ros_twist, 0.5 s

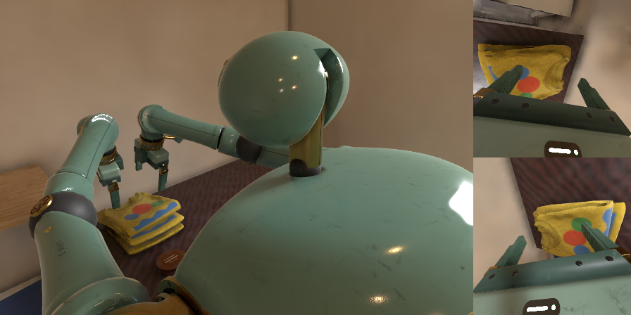R 703 -73 148, 36 4 -93, -93 -10 -36, 110. L 706 55 148, 36 -5 -93, 93 -11 36, 110. Base. Camera -71 265 487, 69 -64 -35, -70 -71 -6

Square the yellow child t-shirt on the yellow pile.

right_twist: {linear: {x: -0.021, y: 0.000, z: 0.016}, angular: {x: -0.01, y: 0.07, z: -0.01}}
right_gripper: {position: 0.110}
left_twist: {linear: {x: -0.020, y: -0.002, z: 0.016}, angular: {x: 0.02, y: 0.08, z: 0.01}}
left_gripper: {position: 0.110}
cmd_vel: {linear: {x: 0.000, y: 0.000}, angular: {z: 0.000}}
